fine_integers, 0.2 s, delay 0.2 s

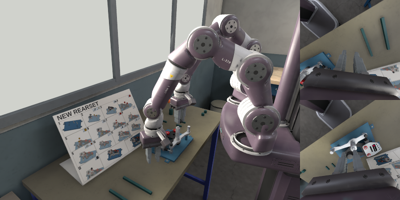R 341 -19 160, 0 -1 -100, 59 81 -1, 21. L 400 228 101, 0 0 -100, 81 59 0, 25. Base. Camera 216 825 623, 29 -87 -39, -95 -32 0
34138,-1877,16005,9656,29880,-159,2084,40012,22751,10089,14185,28028,-26,2458,0,0,0

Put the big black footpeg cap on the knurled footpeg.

34372,-261,15214,9663,29905,19,0,40011,22753,10080,14186,28031,-30,2458,-6,6,2
